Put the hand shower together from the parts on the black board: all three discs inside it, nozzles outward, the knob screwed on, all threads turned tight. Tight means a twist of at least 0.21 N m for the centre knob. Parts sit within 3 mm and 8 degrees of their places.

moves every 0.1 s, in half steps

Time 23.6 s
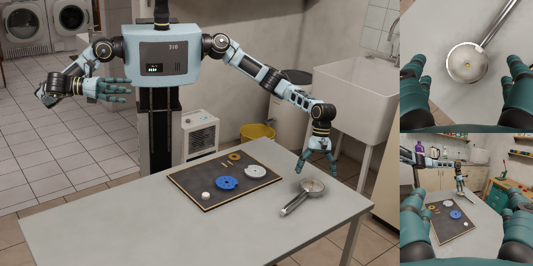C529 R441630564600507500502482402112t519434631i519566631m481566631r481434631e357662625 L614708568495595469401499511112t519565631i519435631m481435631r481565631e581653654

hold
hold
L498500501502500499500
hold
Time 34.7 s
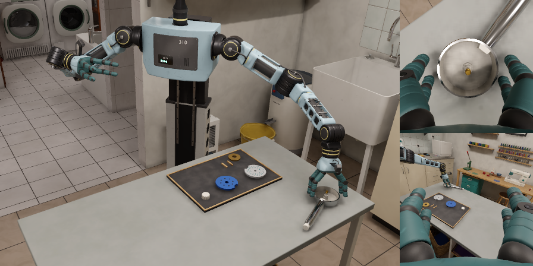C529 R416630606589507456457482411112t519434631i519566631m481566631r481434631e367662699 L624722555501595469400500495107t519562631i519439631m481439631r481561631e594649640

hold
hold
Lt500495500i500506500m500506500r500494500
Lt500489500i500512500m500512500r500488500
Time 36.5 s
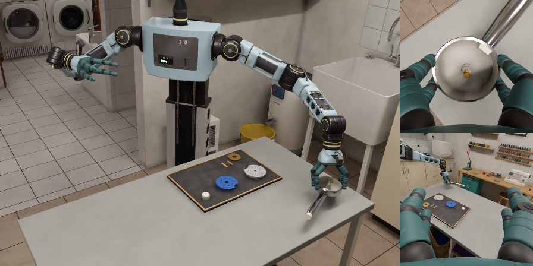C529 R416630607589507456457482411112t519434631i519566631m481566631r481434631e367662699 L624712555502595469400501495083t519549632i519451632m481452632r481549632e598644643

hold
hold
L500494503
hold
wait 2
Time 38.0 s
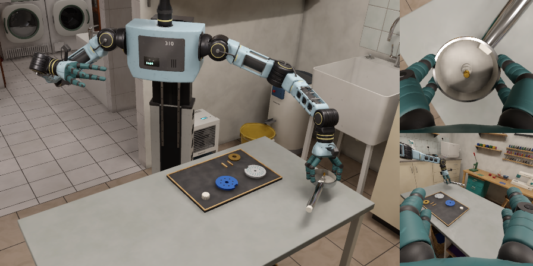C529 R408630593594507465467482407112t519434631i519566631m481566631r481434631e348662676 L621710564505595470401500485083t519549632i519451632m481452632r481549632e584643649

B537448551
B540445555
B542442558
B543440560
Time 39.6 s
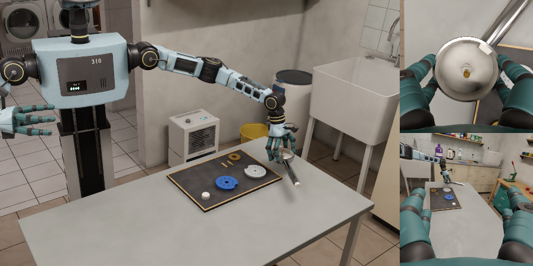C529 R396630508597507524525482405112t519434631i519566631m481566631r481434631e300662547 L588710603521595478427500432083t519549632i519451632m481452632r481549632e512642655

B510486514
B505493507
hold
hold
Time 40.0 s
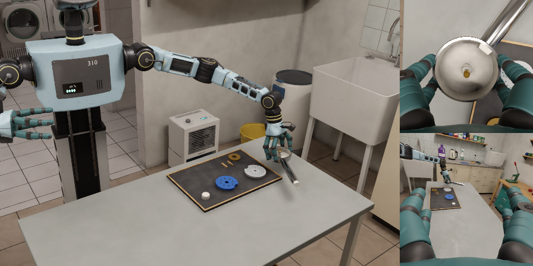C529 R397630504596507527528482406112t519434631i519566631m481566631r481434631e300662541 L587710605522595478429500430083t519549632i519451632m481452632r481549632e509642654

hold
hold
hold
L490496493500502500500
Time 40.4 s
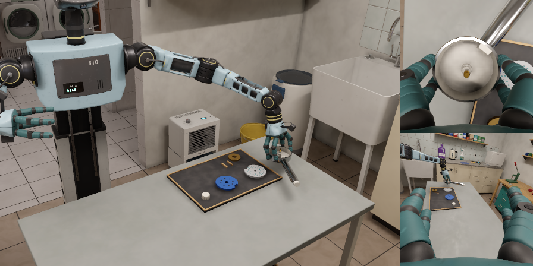C529 R398630504596507527528482406112t519434631i519566631m481566631r481434631e300662541 L587710605522595478429500430083t519549632i519451632m481452632r481549632e509643654

L481496487500504500500
L467496475500510500500
L452496461500514500500
L427498437501522502500
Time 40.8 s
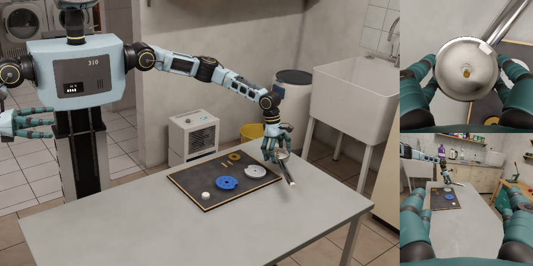C529 R398630504596507527528482406112t519434631i519566631m481566631r481434631e300662541 L584710603521595478427501432083t519549632i519451632m481452632r481549632e509642655

L404496414502530503500
L384496394504538502500
L371496383502542503500
L365496378502544503500t499479500i501535497m501533497r501465497
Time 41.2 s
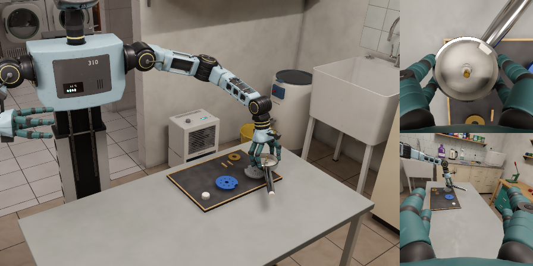C529 R398630504596507527528482406112t519434631i519566631m481566631r481434631e300662541 L568711588517596477416502446083t519549632i519451632m481452632r481549632e509641656

L361496376501544504500
L360496374500544503500i501535497m501533497r501465497
L362496373500544503500i501535497m501533497r501465497
L360494371498546501500i501535497m501533497r501465497
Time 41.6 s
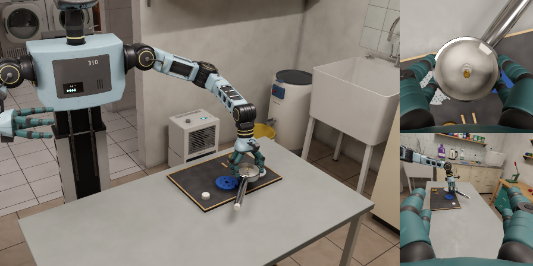C529 R398630504596507527528482406112t519434631i519566631m481566631r481434631e300662541 L548711569510597476406501466083t519549632i519451632m481452632r481549632e508648650

L360494371497546502500i501535497m501533497r501465497
L360494371497546502500i501535497m501533497r501465497
L362494373496544501500i501535497m501533497r501465497
L362494373496544501500i501535497m501533497r501465497
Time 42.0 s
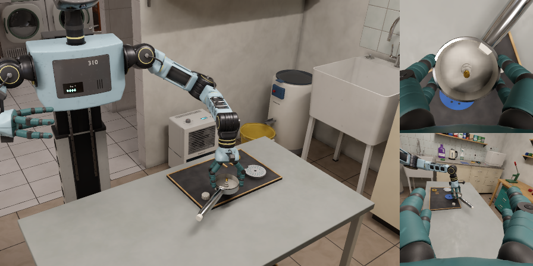C529 R397630504596507527528482405112t519434631i519566631m481566631r481434631e300662541 L527711550503597474401500489083t519549632i519451632m481451632r481549632e506657638

L362494373496544501500i501535497m501533497r501465497
L363496374494544502500i501535497m501533497r501465497
L364496376493544500500i501535497m501533497r501465497
L369498380493542500500i501535497m501533497r501465497e459518389
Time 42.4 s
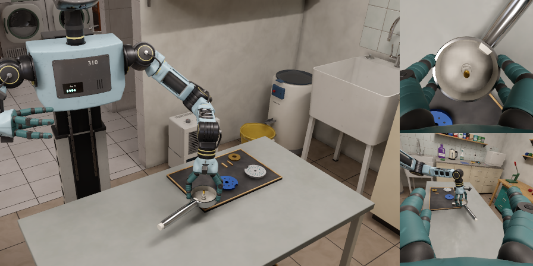C529 R397630504596507527528482405112t519434631i519566631m481566631r481434631e300662541 L507711530496596473401500512083t519549632i519451632m481451632r481549632e501664621

L378504388493540500500i501535497m501533497r501465497
L408528416493530500500i501535497m501533497r501465497
L440552447496520501500i501535497m501533497r501465497
L470564475496510501500i501535497m501533497r501465497
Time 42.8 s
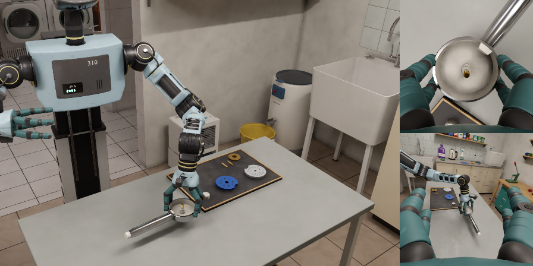C529 R397630504596507527527482405112t519434631i519566631m481566631r481434631e300662541 L491714515492595471404500529083t519549632i519451632m481451632r481549632e495666608

L487560492i501535497m501533497r501465497
L496550501i501535497m501533497r501465497
L501538504i501535497m501533497r501465497
L501526504i501535497m501533497r501465497
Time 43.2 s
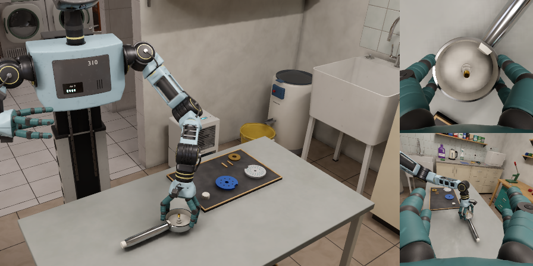C529 R397630504596507527528482405112t519434631i519566631m481566631r481434631e300662541 L489722514491595471405500531083t519549632i519451632m481451632r481549632e492668607

Li501535497m501533497r501465497
Li501535497m501533497r501465497
Li501535497m501533497r501465497
Li501535497m501533497r501465497
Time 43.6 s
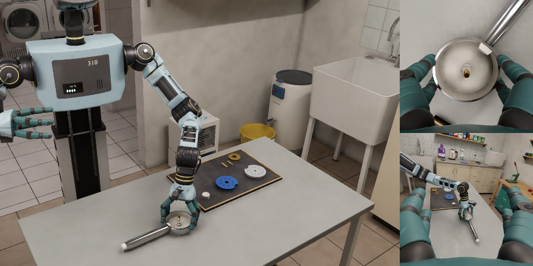C529 R397630504596507527528482405112t519434631i519566631m481566631r481434631e300662541 L489724514491595470405500531083t519549632i519451632m481451632r481549632e492669607

Li501535497m501533497r501465497
Li501535497m501533497r501465497
Li501535497m501533497r501465497
Li501535497m501533497r501465497
L502498503i501535497m501533497r501465497
Li501535497m501533497r501465497
Li501535497m501533497r501465497
L500498503i501535497m501533497r501465497
Li501535497m501533497r501465497
Li501535497m501533497r501465497
Li501535497m501533497r501465497
Lt499481501i501531499m501529499r501469499
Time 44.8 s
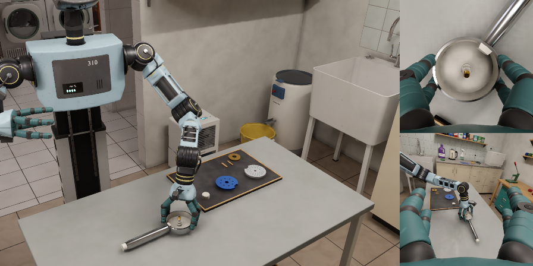C529 R397630504596507527528482405112t519434631i519566631m481566631r481434631e300662541 L489724514491595470405500531083t519549632i519451632m481451632r481549632e492669607

Lt499490503i501519502m501519502r501481502
Lt500503502i501502503m501500503r501498503
Lt500513500i500491501m500491501r500511501
Lt500513498i500486498m500485498r500515498
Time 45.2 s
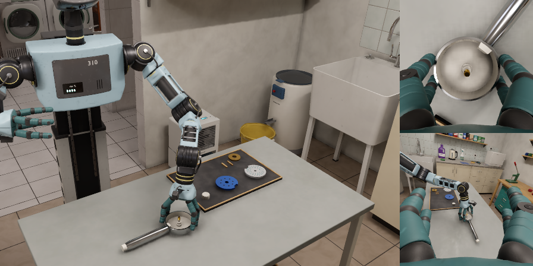C529 R397630504596507527528482405112t519434631i519566631m481566631r481434631e300662541 L489724514491595470405500531096t519558633i519446634m481447634r481555634e492669607

Lt500511498i500486498m500485498
Lm500490498r500508498
hold
hold
L500480503
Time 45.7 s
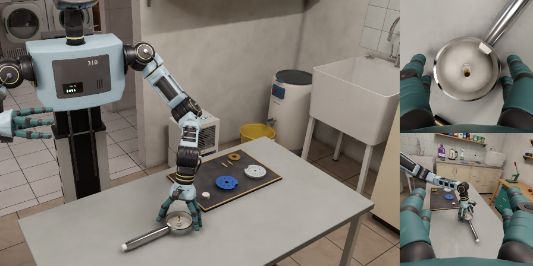C529 R397630504596507527528482405112t519434631i519566631m481566631r481434631e300662541 L489724514491595470405500531112t519566631i519434631m481435632r481566631e492669607

L501458504t500494500i500506500m500505500r500494500
L503430508502502499500t500488500i500512500m500511500r500488500
L510414520t500489500r500489500
L528424556505510496500t500490499i500510499m500510499r500489499
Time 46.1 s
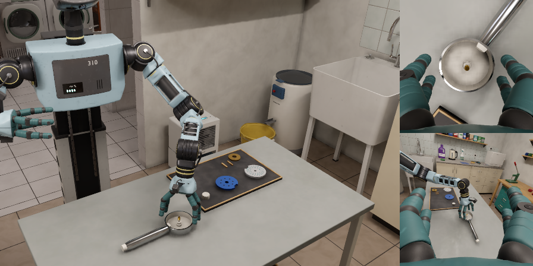C529 R397630504596507527528482405112t519434631i519566631m481566631r481434631e300662541 L490716515491595470405501531095t519555632i519444632m481443632r481556632e494667608

L546446595508516494500t500489499i500510499m500510499r500489499
L565472628510522490500t500489495i500510499m500510500r500489497e557468600
L574486647512526489500t500487488i500511492m500511493r500488489
L578494656513528491500t500493490i500513486m500512487r500487487
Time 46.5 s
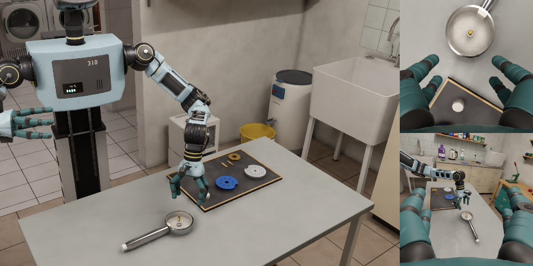C529 R397630504596507527528482406112t519434631i519566631m481566631r481434631e300662541 L498709530493596474408504540069t519541626i519455630m481455630r481543628e502663621

L578498660513528491500t500495492i500506491m500509489r500494491
L578498660514528492500t500495494i500505492m500505492r500495493
L578498660515530489500i500505495m500506494r500496496
L578496660516530491500t500497499i500507498m500506498r500494498
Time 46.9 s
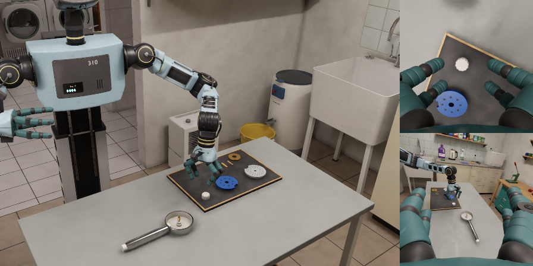C529 R397630504596507527528482406112t519434631i519566631m481566631r481434631e300662541 L510709554494598481415505552052t519533616i519465618m481465618r481534617e508653641

L580498662516530491500t500499499i500503497m500503497r500498498
L578498660514530492500
L578500660514528492500
L577502659515528494500e499316533
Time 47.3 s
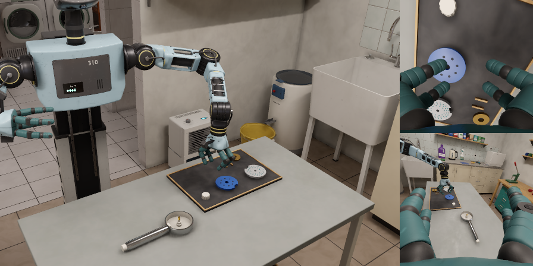C529 R397630504596507527528482406112t519434631i519566631m481566631r481434631e300662541 L520709575496599487423505564048t519532616i519468616m481468616r481532616e511630656

L579508658514526495500e489342515
L579514658514524495500
L579520655511522495500
L574524644511520495500
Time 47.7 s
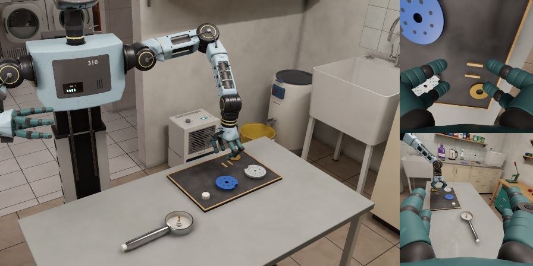C529 R397630504596507527528482405112t519434631i519566631m481566631r481434631e300662541 L533712601498600495434502575048t519532615i519468615m481468616r481532615e509609658

L564524626509518496500
L548522598508514497500
L533516570
L518508542
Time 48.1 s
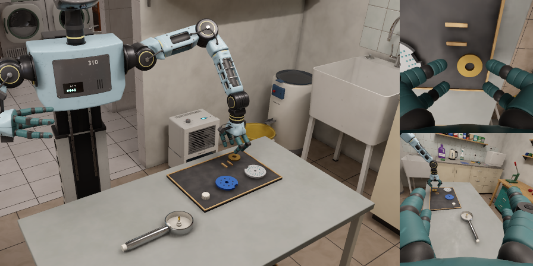C529 R397630504596507527528482406112t519434631i519566631m481566631r481434631e300662541 L542715616499600499440501580048t519532615i519468615m481468616r481532615e508606659

L508504521503502498500
L503500510
hold
hold
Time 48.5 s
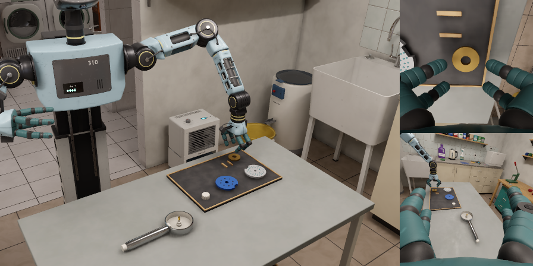C529 R397630504596507527528482406112t519434631i519566631m481566631r481434631e300662540 L543716620500600500441500581048t519532615i519468615m481468616r481532615e508605659

hold
hold
hold
L497498500
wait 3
L499520498500504500500
L500540497500508500500t500496496i500504496m500504496r500496496
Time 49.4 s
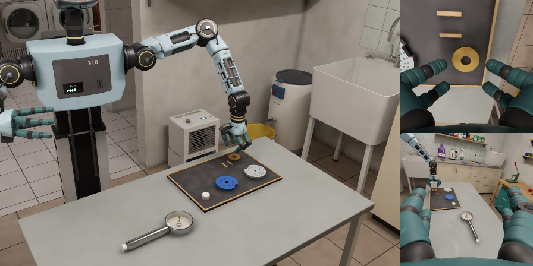C529 R397630504596507527528482406112t519434631i519566631m481566631r481434631e300662541 L543716620500600500441500581048t519532615i519468615m481468616r481532615e508606659

L500558497t500496498i500506498m500506498r500494498
L502562499500506500500t500497497i500503497m500504497r500497497
L500560500t500496498i500507497m500507497r500493497
L498552501t500500499i500499500m500499500r500501500
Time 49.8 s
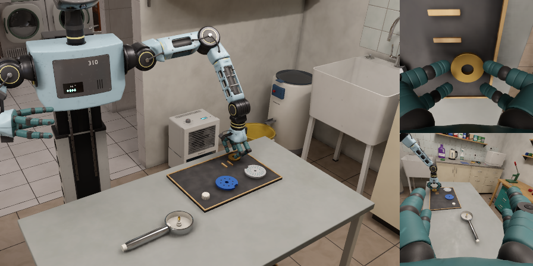C529 R398630504596507527528482405112t519434631i519566631m481566631r481434631e300662540 L544725620500600500444499583038t519527612i519473612m481474612r481527612e510614659

L498536501499502498500i500499500m500499500r500501500
Lt500501500
L498508501
Li500499500
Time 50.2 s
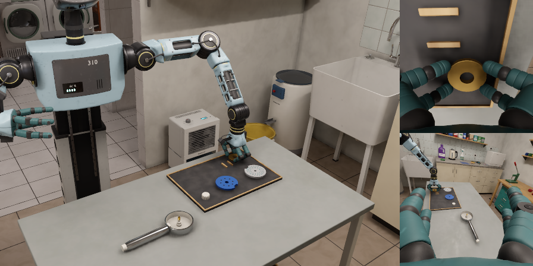C529 R397630504596507527528482406112t519434631i519566631m481566631r481434631e300662541 L544729619500600500445500583038t519527611i519473612m481474612r481527611e510618659

Lm500498500
hold
Lt500501501
L498500501i500499501r500502501
L498494501t500496498i500503498m500503498r500497498
Lt500490498i500510498m500510498r500490498
hold
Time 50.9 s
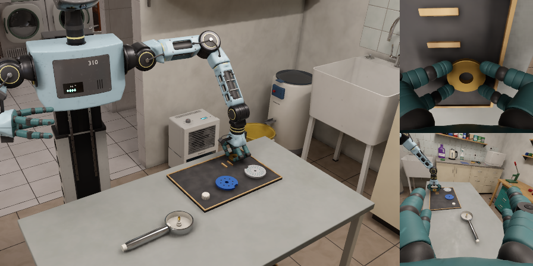C529 R398630504596507527528482405112t519434631i519566631m481566631r481434631e300662540 L544729619500600500445500584028t519522610i519477610m481477610r481523610e510617659

L498494501t500501499i500502499m500500499r500500499
Lt500500497i500502497m500503497r500499497
Lt500499497i500503496m500504496r500497496
Lt500494497i500507496m500508496r500492496
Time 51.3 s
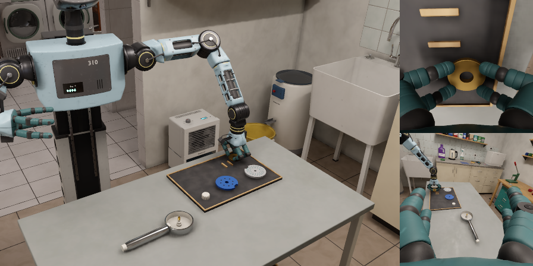C529 R397630504596507527528482405112t519434631i519566631m481566631r481434631e300662541 L544728619500600500445500584027t519522608i519479609m481478609r481522609e510617659

Lm500508496
Lt500494498i500508496m500509496r500491496
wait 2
L498492501
L498484501
L498468501
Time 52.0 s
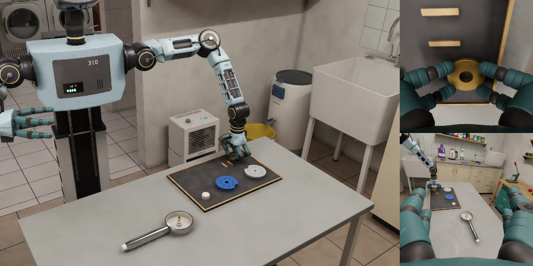C529 R398630504596507527528482406112t519434631i519566631m481566631r481434631e300662540 L544727619500600500445500584027t519522609i519478609m481478609r481522609e510616659

L497450500
L494426495
L487410482t500494497i500509495m500510495
L470420448t500493497i500510495m500511494r500490495
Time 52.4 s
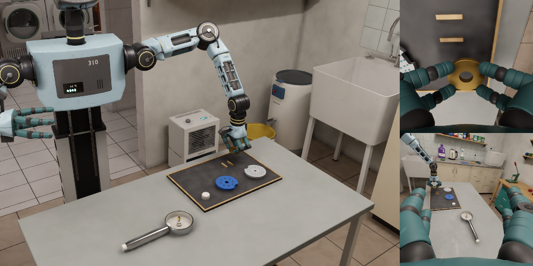C529 R398630504596507527528482406112t519434631i519566631m481566631r481434631e300662541 L543717618501600500445500584027t519522609i519478609m481478609r481522609e509608659

L450444410500498500500t500492496i500511494m500512493r500489494
L433470373i500512494m500513493
L422486354501498502500
L421494345
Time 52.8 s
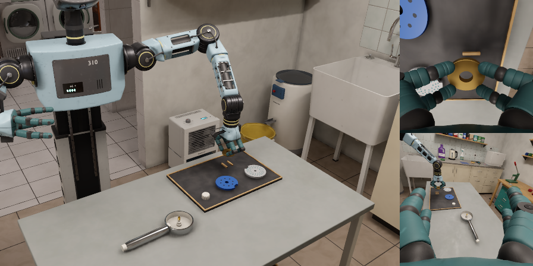C529 R397630504596507527528482405112t519434631i519566631m481566631r481434631e300662540 L533712600500600501445499583027t519521609i519479609m481478610r481522609e510611658

L419496344498498501500
L419496344497496500500
L418494342
L416494339498496497500
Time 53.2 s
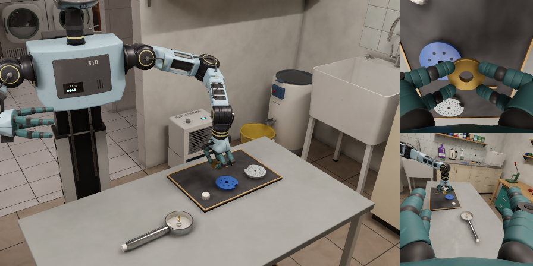C529 R398630505596507527528482406112t519434631i519566631m481566631r481434631e300662540 L522712577499600500443499582026t519521609i519479610m481478610r481522609e510640653

L414494335
L414496335
L412496337499498498500
L413496338
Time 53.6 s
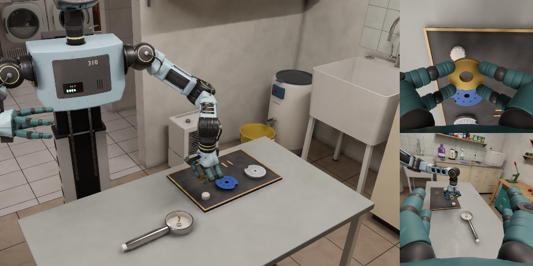C529 R397630504596507527528482405112t519434631i519566631m481566631r481434631e300662541 L509712552499600500442499581026t519521609i519479610m481478610r481522609e505659631

L414498343
L418502352
L425506365
L432510379
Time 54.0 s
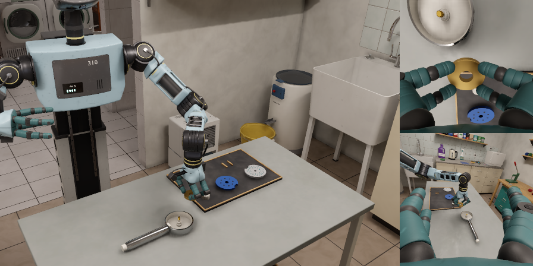C529 R397630504596507527527482405112t519434631i519566631m481566631r481434631e300662541 L497713529499600501441499581026t519521609i519479610m481478610r481522609e497663608

L442514392
L451514412499500498500
L464514432
L478510459
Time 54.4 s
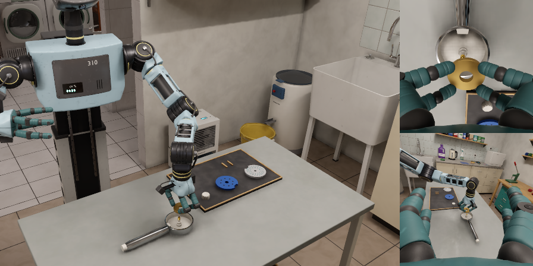C529 R397630504596507527527482405112t519434631i519566631m481566631r481434631e300662541 L490715516500600501441499581026t519521609i519479610m481478610r481522609e488661593

L489506481
hold
L500500500497500500500
hold
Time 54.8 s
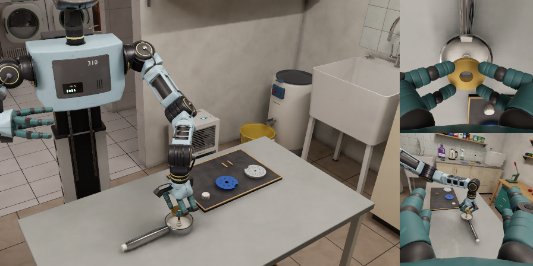C529 R397630504596507527528482405112t519434631i519566631m481566631r481434631e300662541 L489715514500600500441500581026t519521609i519479610m481478610r481522609e487661590

hold
hold
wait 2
L502500506
hold
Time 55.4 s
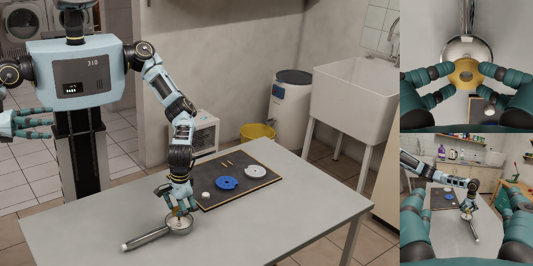C529 R397630504596507527528482405112t519434631i519566631m481566631r481434631e300662541 L489715514500600500441500581026t519521609i519479610m481478610r481522609e487661591

hold
hold
hold
L502502503
L501506502
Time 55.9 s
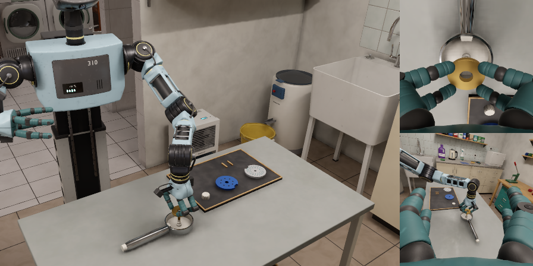C529 R397630504596507527528482405112t519434631i519566631m481566631r481434631e300662541 L489715514500600500441500581026t519521609i519479610m481478610r481522610e487661591

L501510502
L498512501
L498512501
L498512501
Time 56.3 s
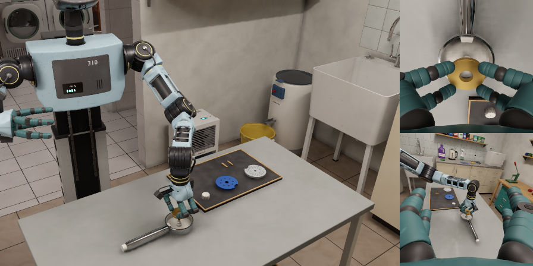C529 R397630504596507527528482405112t519434631i519566631m481566631r481434631e300662541 L489717514500600500441500581026t519521609i519479610m481478610r481522610e486661591

L500512503
L500514503
L500514503
L500514503
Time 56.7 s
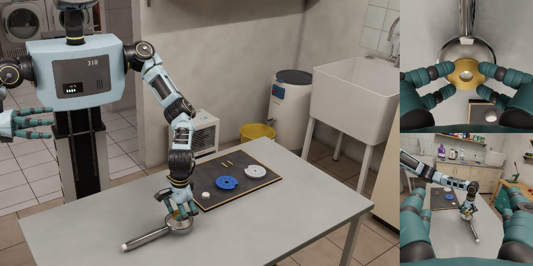C529 R397630504596507527528482405112t519434631i519566631m481566631r481434631e300662541 L489719514500600500441500581026t519521609i519479610m481478610r481522610e486662591

L500514503
L500514503
L500514503
L500514503
